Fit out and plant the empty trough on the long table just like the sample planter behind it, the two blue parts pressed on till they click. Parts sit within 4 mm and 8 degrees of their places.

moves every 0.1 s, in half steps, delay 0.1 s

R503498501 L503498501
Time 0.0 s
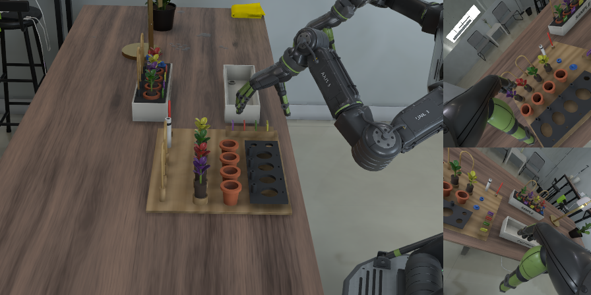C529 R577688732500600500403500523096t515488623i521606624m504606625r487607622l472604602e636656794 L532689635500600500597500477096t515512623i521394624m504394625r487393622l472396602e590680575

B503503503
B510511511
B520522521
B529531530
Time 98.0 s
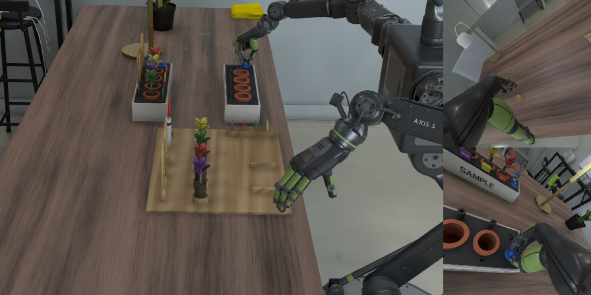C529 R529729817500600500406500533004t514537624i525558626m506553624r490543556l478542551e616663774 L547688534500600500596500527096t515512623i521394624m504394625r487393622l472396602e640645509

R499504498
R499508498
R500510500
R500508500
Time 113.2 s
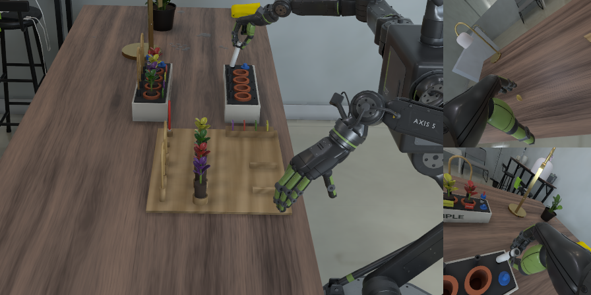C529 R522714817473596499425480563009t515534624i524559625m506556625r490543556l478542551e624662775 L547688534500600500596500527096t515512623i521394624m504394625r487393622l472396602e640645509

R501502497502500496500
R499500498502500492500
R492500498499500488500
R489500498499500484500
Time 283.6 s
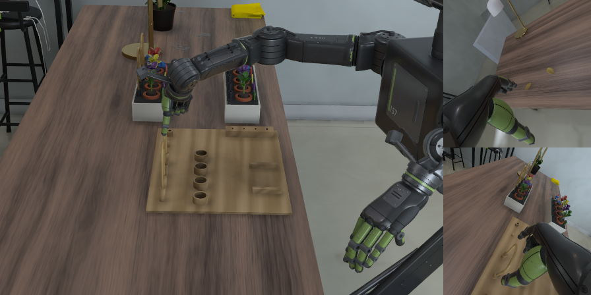C529 R467712659480598500499500600058t515497624i515597626m506543574r490540566l479539560e537663682 L573689492500600500587500548096t515512623i521394624m504394625r487393622l472396602e671644490

hold
R502500506
hold
hold
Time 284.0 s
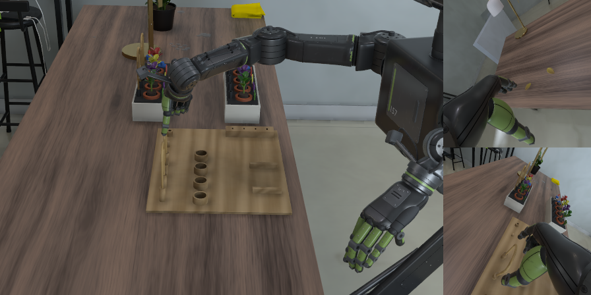C529 R467712659480598500499500600058t515497624i515597626m506543574r490540566l479539560e537663682 L573689492500600500587500548096t515512623i521394624m504394625r487393622l472396602e671644490

R502498503
hold
hold
R502506503
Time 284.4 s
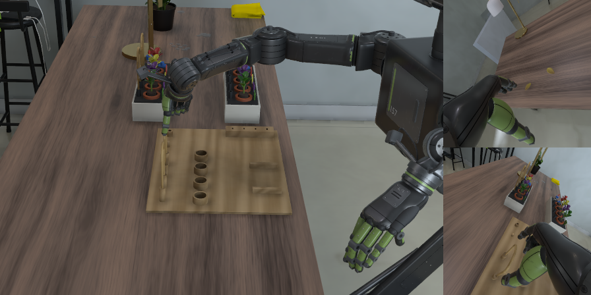C529 R468712659480598500499500600058t515497624i515597626m506543574r490540566l479539560e537663682 L573689493500600500587500548096t515512623i521394624m504394625r487393622l472396602e671644490

R502518503498500501500
R501528504
R501534504
R501532502
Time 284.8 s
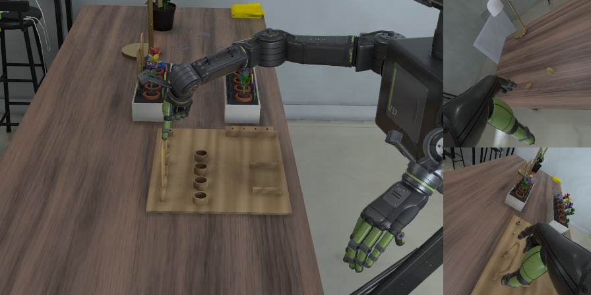C529 R468717660479598499499500600058t515497624i515597626m506543574r490540566l479539560e537666683 L573689493500600500587500548096t515512623i521394624m504394625r487393622l472396602e671644490

R501528502
R501516502
hold
hold
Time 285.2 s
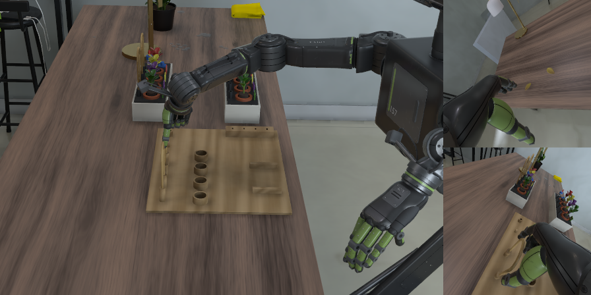C529 R468722660479598499499500600058t515497624i515597626m506543574r490540566l479539560e537668682 L573689493500600500587500548096t515512623i521394624m504394625r487393622l472396602e671644490

Rt500503500i500498500
Rt500506500i500496500
Rt500506500i500496500
Rt500506500i500496500
Rt500506500i500496500
Rt500506500i500496500
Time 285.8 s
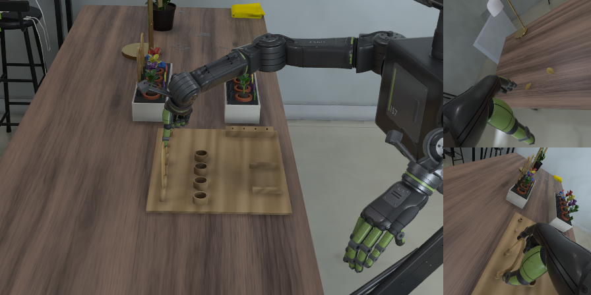C529 R468722660479598499499500600049t515503624i515592626m506543574r490540566l479539560e537668682 L573689492500600500587500548096t515512623i521394624m504394625r487393622l472396602e671644490

Rt500501500i500501500
Rt500504500i500497500r500500499l500500499
Rt500509500i500492500m500500497r500500497l500500498
Rt500511500i500490500l501500497
Rt500512500i500489500m500500497r500500497
Rm500500497r500500497l501501497
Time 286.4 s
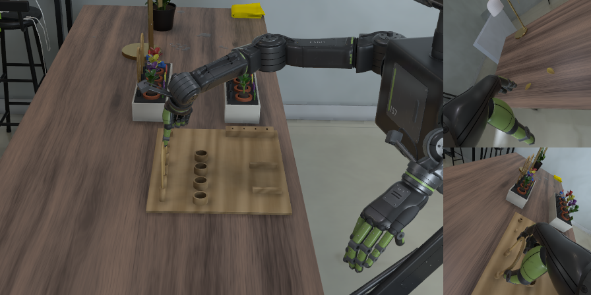C529 R468722660479598499499500600045t515507624i515589625m506543572r490540564l479539558e537668682 L573689493500600500587500548096t515512623i521394624m504394625r487393622l472396602e671644490

Rt501512500m500500497r500500497
Rm500500497r500500497l500500498
Rm500500497r500500497l500500498
hold
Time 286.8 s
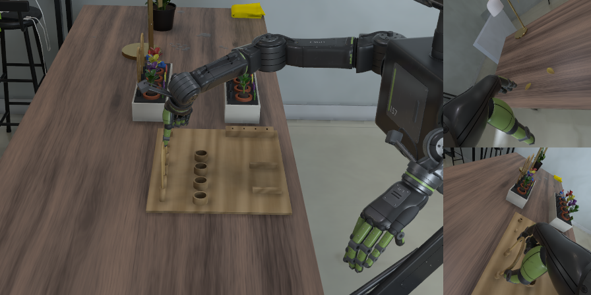C529 R468722660479598499499501600044t515507624i515589625m506543568r490540561l479539555e537668682 L573689492500600500587500548096t515512623i521394624m504394625r487393622l472396602e671644490

R502494503m500500497r500501497l500501498
R502486503
R501472502
R501462502m500501498r499501499l500501499
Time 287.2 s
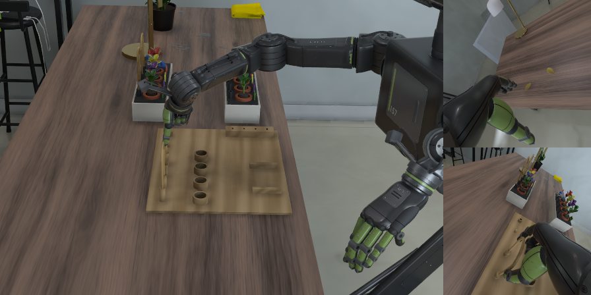C529 R468721660479598499499501600044t515507624i515589625m506543565r491540557l479540552e537667683 L573689493500600500587500548096t515512623i521394624m504394625r487393622l472396602e671644490

R501454502
R502452503e499472503
R507454522m500501500r500502499l500501499e502472521
R515460548e512478550
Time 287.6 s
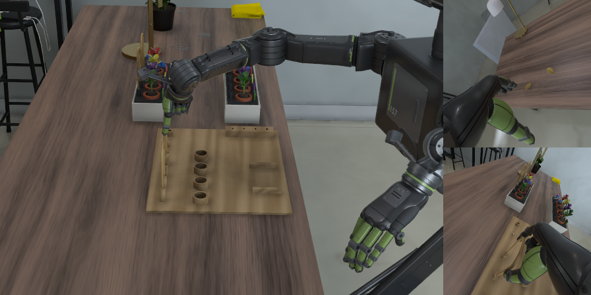C529 R468712660479598499499501600044t515507624i515589625m506544563r490541557l478541551e537663683 L573689493500600500587500548096t515512623i521394624m504394625r487393622l472396602e671644490

R524470575
R532480597
R534486607
R535490609
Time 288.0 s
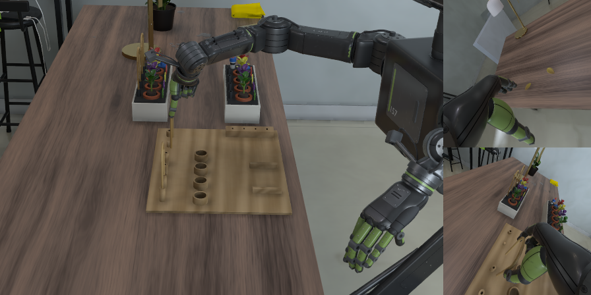C529 R472705674479598499499500600045t515507624i515589625m506545563r490543556l478542551e542660698 L573689493500600500587500548096t515512623i521394624m504394625r487393622l472396602e671644490

R536490606
R536490606e555490581
R536490606
R536490606
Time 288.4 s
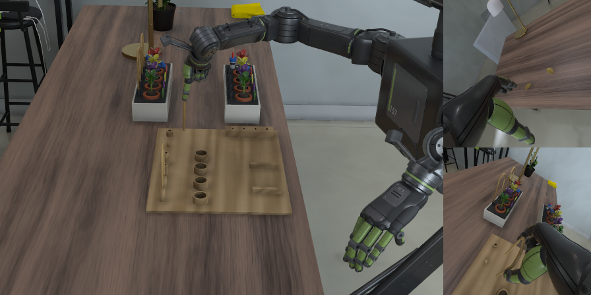C529 R481703700479598499499500600045t515508624i515589625m506545563r490543556l478542551e556659721 L573688493500600500587500548096t515512623i521394624m504394625r487393622l472396602e671644490

R536490606
R536490606t499511499i501489500
R536490606
R536490606
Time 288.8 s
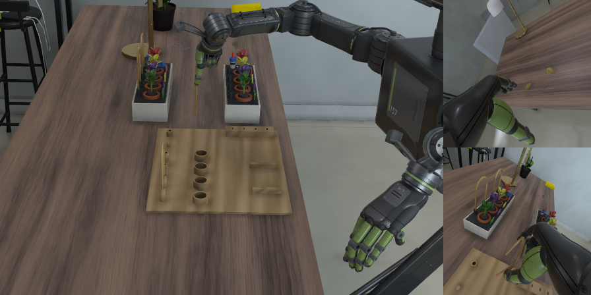C529 R488701720479598499499501600045t515508624i515589625m506545563r490543556l478542551e566659731 L573688493500600500587500548096t515512623i521394624m504394625r487393622l472396602e671644490

R536490606
R536490606
R536490606t502511500
R535490605
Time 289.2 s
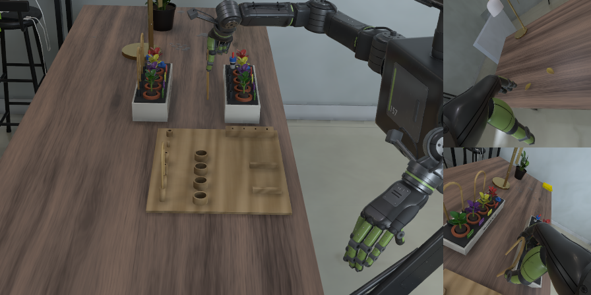C529 R497699746479598499499501600045t514507624i515589625m506545563r490543556l478542551e583660741 L574688493500600500587500548096t515512623i521394624m504394625r487393622l472396602e671644490

R535490605
R535490605
R535490605
R535492605
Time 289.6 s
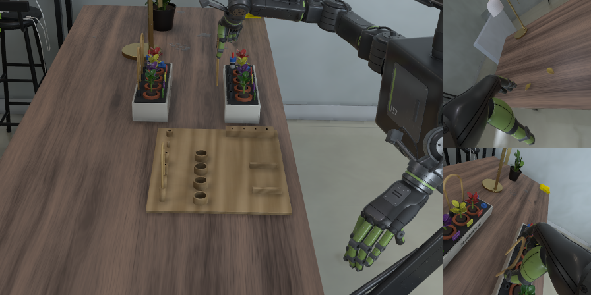C529 R505698769480598499499501600045t515507624i515589625m506545563r490543556l478542551e593661744 L574688493500600500587500548096t515512623i521394624m504394625r487393622l472396602e671644490

R533494598
R530498591
R522504567
R513508540
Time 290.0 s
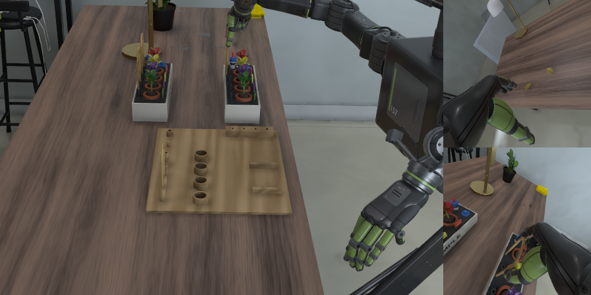C529 R512697788480598499499501600045t515507624i515589625m506545563r490543556l478542551e596661745 L574688493500600500587500548096t515512623i521394624m504394625r487393622l472396602e671644490

R506508515
R502502503
hold
hold
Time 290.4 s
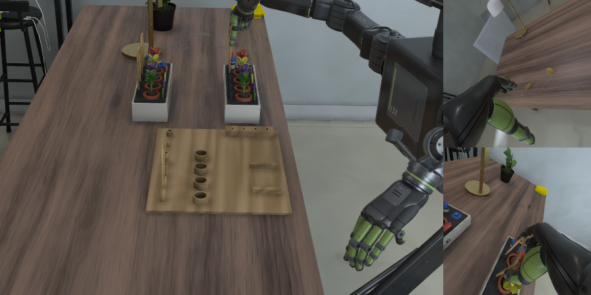C529 R514699794480598499499500600045t515507624i515589625m506545563r490543556l478542551e597661746 L574688493500600500587500548096t515512623i521394624m504394625r487393622l472396602e671644490

hold
R499498498
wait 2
R499498498500498500500
hold
R501498497
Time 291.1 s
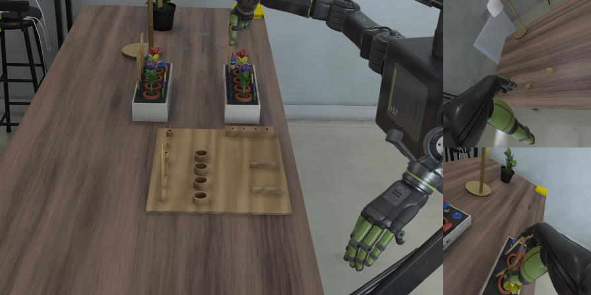C529 R514699794479598499498500600045t515507624i515589625m506545563r490543556l478542551e597661746 L574688493500600500587500548096t515512623i521394624m504394625r487393622l472396602e671644490

R501502494504500499500
R503506493
R502506496503500501500
R501504497
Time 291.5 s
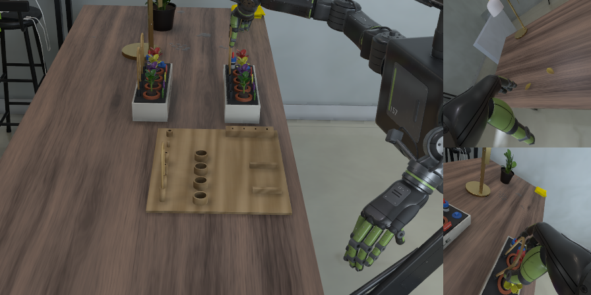C529 R514700793480598501498498600045t515507624i515589625m506545563r490543556l478542551e598661746 L574688493500600500587500548096t515512623i521394624m504394625r487393622l472396602e671644490

R499502498
R499502498
hold
R501500497
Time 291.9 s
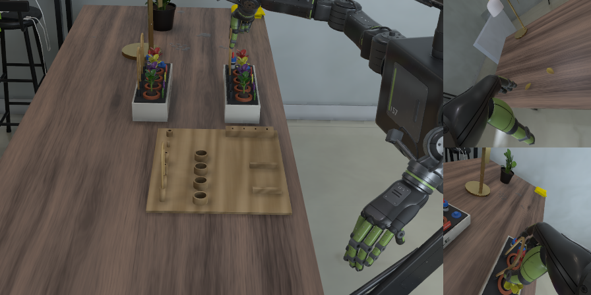C529 R514701793479598501498498600045t515507624i515589625m506545563r490543556l478542551e598661746 L574688493500600500587500548096t515512623i521394624m504394625r487393622l472396602e671644490

hold
hold
R499498498
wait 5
R498498494
hold
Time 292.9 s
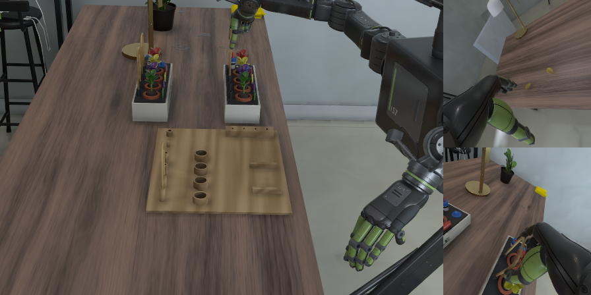C529 R514701793479598501498498600045t515507624i515589625m506545563r490543556l478542551e599661746 L574688493500600500587500548096t515512623i521394624m504394625r487393622l472396602e671644490

hold
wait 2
R499500498
R499502498
R499504498
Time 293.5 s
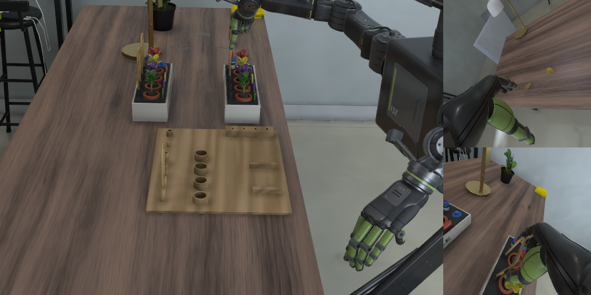C529 R514702793479598501498498600045t515507624i515589625m506545563r490543556l478542551e599661746 L574688493500600500587500548096t515512623i521394624m504394625r487393622l472396602e671644490

R499506498
R499508498501500497500
R499508498
R497510499
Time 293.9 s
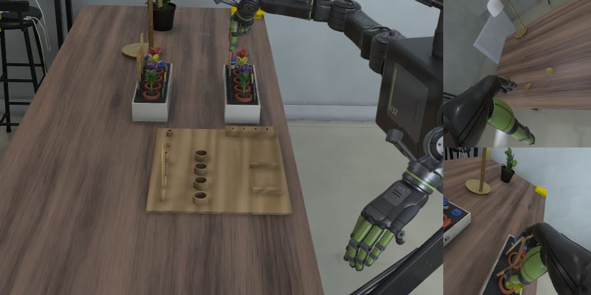C529 R514704793481598502498498600045t515507624i515589625m506545563r490543556l478542551e598661746 L574688493500600500587500548096t515512623i521394624m504394625r487393622l472396602e671644490

R497510499499500498500
R499508498
R499508498
R499506498
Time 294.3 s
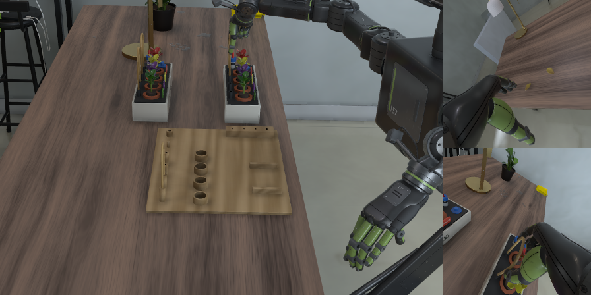C529 R513706793481598501498499600045t515507624i515589625m506545563r490543556l478542551e597661746 L574688493500600500587500548096t515512623i521394624m504394625r487393622l472396602e671644490

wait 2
R501498497t500511500
Rt500505500i501495500
Rt500499500i500501500
Rt500498500i500502500
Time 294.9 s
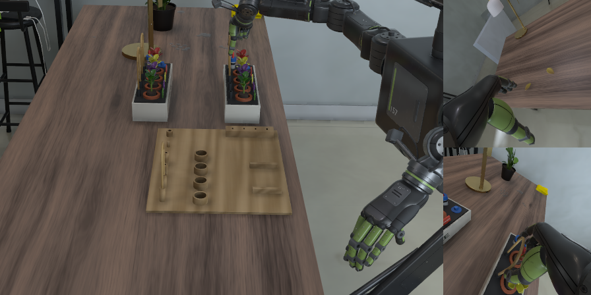C529 R513707793481598501498499600046t515507624i515590625m506545563r490543556l478542551e597661746 L574688493500600500587500548096t515512623i521394624m504394625r487393622l472396602e671644490

Rt500496500i500504500
Rt500490500i500508500m500499503r500499502l500499502
Rt500491500i500506500m500500506r500499504l500499503
Rt500495500i500502500m500500506r500497505l501498506
Rm500500506r500499506l500499504
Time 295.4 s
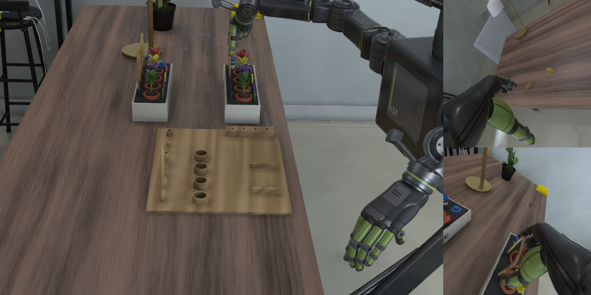C529 R513707793481598501498499600060t515497624i515598625m506545567r490542559l478541553e597661746 L574688493500600500587500548096t515512623i521394624m504394625r487393622l472396602e671644490

Rm500499505l500500503
Rm500499504r500501503l500500502
Rr500500502
Rr500500502
Rm500500501l500500501
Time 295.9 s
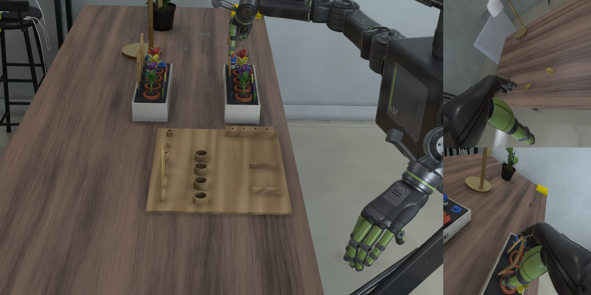C529 R513707793481598501498499600058t515497624i515597625m506544574r490541565l478540558e597661746 L574688493500600500587500548096t515512623i521394624m504394625r487393622l472396602e671644490

R499494498r500499501
R499488498
R499482498
R501476497l501499501
R499464496
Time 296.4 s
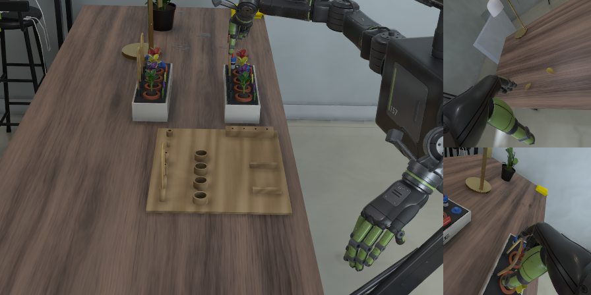C529 R513704793481598501498499600058t515497624i515597625m506544574r490540566l478540559e597661746 L574688493500600500587500548096t515512623i521394624m504394625r487393622l472396602e671644490

R498450494
R494438477
R487430453
R479442427
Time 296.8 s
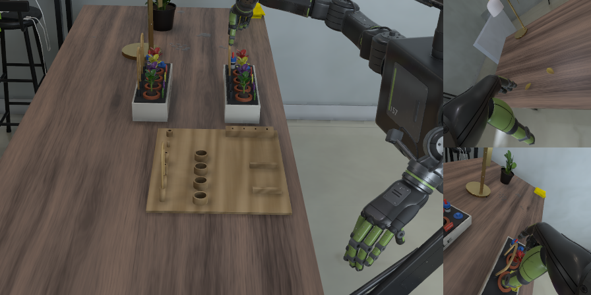C529 R512693790481598501498499600058t515497624i515597625m506544574r490540566l479539560e595660745 L574688493500600500587500548096t515512623i521394624m504394625r487393622l472396602e671644490

R475468406
R473492395
R471506394
R473510395
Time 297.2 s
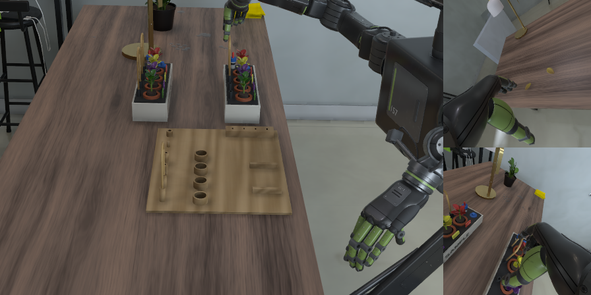C529 R508687773481598502498498600058t515497624i515597625m506544574r490540566l479539560e592660744 L574688493500600500587500548096t515512623i521394624m504394625r487393622l472396602e671644490

R473512395
R473512395
R471512394
R471512394e449496474 Le500500500
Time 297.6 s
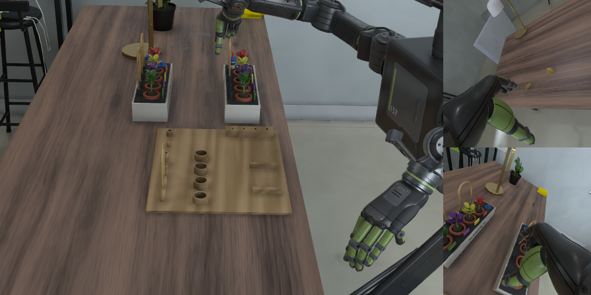C529 R501690750481598502498498600058t515497624i515597625m506544574r490540566l479539560e584660741 L574688493500600500587500548096t515512623i521394624m504394625r487393622l472396602e671644490

R473510395498500501500e445494469
R474508397e442498464
R474512394e440500458
R473512395
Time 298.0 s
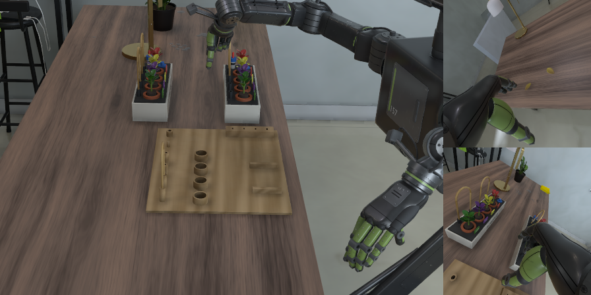C529 R495693727480598501499499600058t515497624i515597625m506544574r490540566l479539560e572660735 L574688493500600500587500548096t515512623i521394624m504394625r487393622l472396602e671644490

R473510395
R474512397
R474512397e442498436
R474512397e444486432 Le498496501
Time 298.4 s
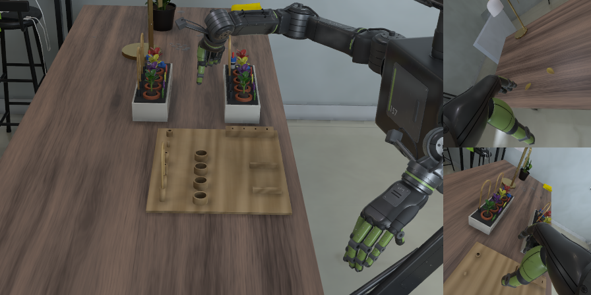C529 R488696702480598501498499600058t515497624i515597625m506544574r490540566l479539560e555660721 L573688493500600500587500548096t515512623i521394624m504394625r487393622l472396602e671644490

R473510395498502501500e448484427
R475510396e453484423
R475510396e455480417
R474510397e461470410
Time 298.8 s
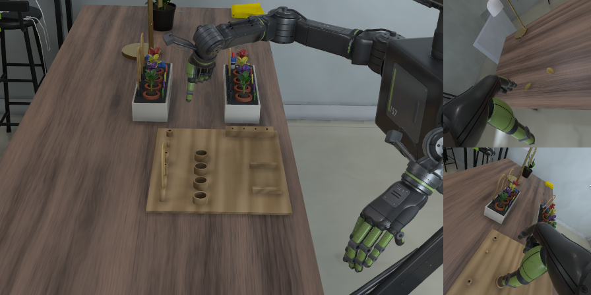C529 R481699679480598501499499600058t515497624i515597625m506544574r490540566l479539560e544657704 L573689493500600500587500548096t515512623i521394624m504394625r487393622l472396602e671644490

R474512397e468460403
R475510399e475468399
R475506399e480488395
R475510399e485504389
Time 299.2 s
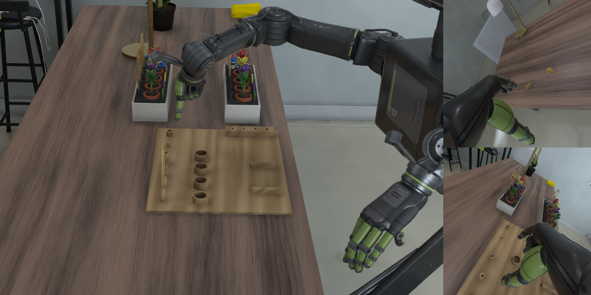C529 R476701659480598501499499600058t515497624i515597625m506544574r490540566l479539560e539651687 L573689493500600500587500548096t515512623i521394624m504394625r487393622l472396602e671644490

R475518399
R479526408499500503500
R482534420
R486534447
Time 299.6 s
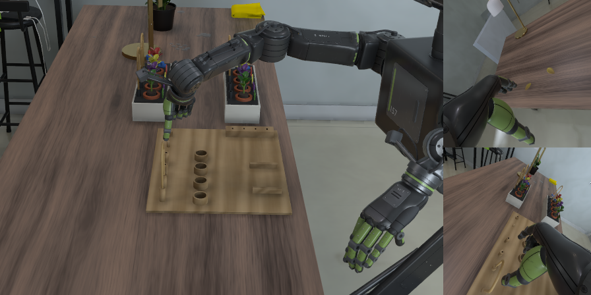C529 R470705637480598501500499600058t515497624i515597625m506544574r490540566l479539560e536654662 L573689492500600500587500548096t515512623i521394624m504394625r487393622l472396602e671644490

R493530476
R498520497
hold
R502500503
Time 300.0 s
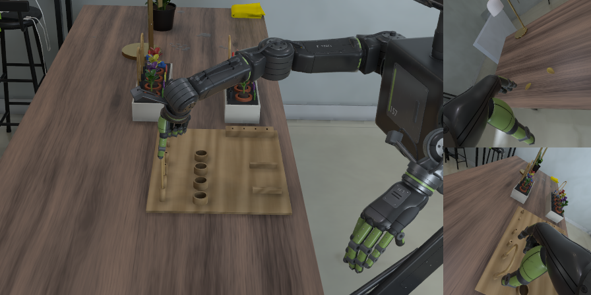C529 R467712629480598501500499600058t515497624i515597625m506544574r490540566l479539560e538659650 L573689492500600500587500548096t515512623i521394624m504394625r487393622l472396602e671644490

hold
hold
hold
hold
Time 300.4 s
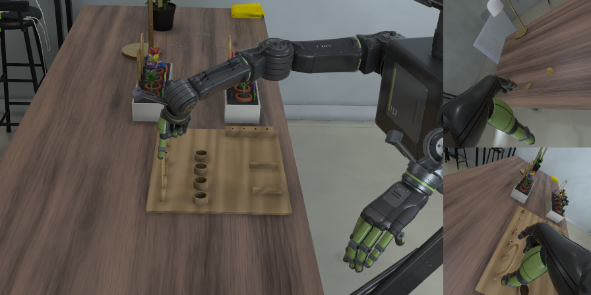C529 R467712629479598501500499600058t515497624i515597625m506544574r490540566l479539560e538660650 L573689492500600500587500548096t515512623i521394624m504394625r487393622l472396602e671644490

hold
hold
R503498505
R504498507
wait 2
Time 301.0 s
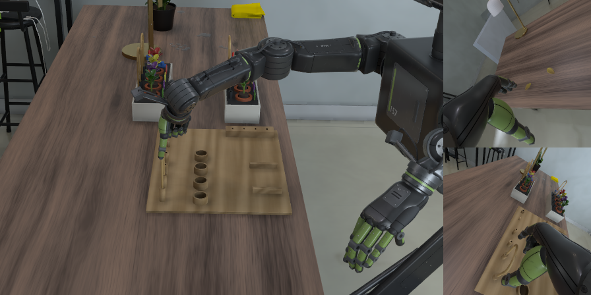C529 R468712629479598501500499600058t515497624i515597625m506544574r490540566l479539560e537659651 L573689492500600500587500548096t515512623i521394624m504394625r487393622l472396602e671644490

R501498502
hold
R501502502
R502512503497498499500
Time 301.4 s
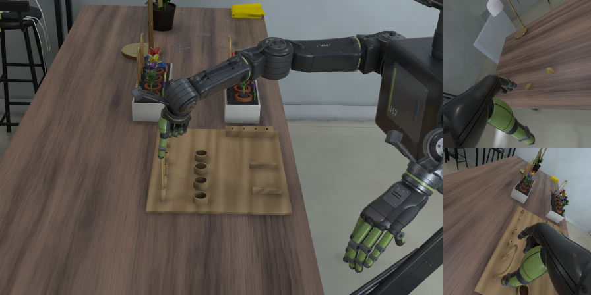C529 R468712630479598501500499600058t515497624i515597625m506544574r490540566l479539560e538660651 L573689492500600500587500548096t515512623i521394624m504394625r487393622l472396602e671644490

R502524503
R502530503
R501530502
R501526502
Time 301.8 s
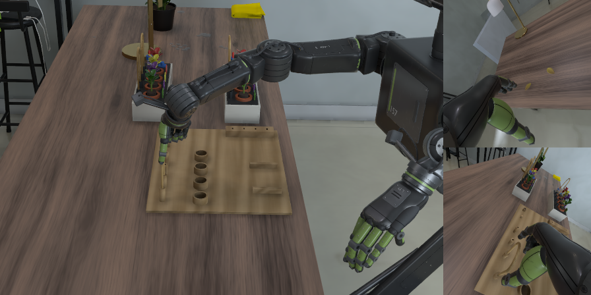C529 R468717630480598499499501600058t515497624i515597625m506544574r490540566l479539560e537662652 L573689493500600500587500548096t515512623i521394624m504394625r487393622l472396602e671644490

R501518502
hold
hold
hold
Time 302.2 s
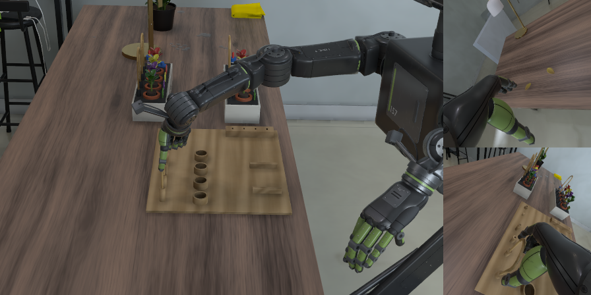C529 R468722629480598499499501600058t515497624i515597625m506544574r490540566l479539560e538664651 L573689493500600500587500548096t515512623i521394624m504394625r487393622l472396602e671644490

R502498503t500505500i500494500
hold
Rt500505500i500494500
Rt500505500i500494500
Rt500505500i500494500
